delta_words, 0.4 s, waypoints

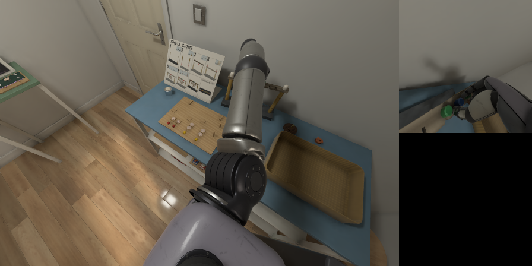R 320 464 632, 5 100 3, 100 -5 -3, 13, tips 13 21 105, 12 57 105, 5 36 62, -8 34 55. Base. Head -55 58. Camera 1491, 0 85 53, 100 0 0

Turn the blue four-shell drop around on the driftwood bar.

R right 0 tipaway 0 close 13t499510500i501491500m500500500r500500500 B500500500
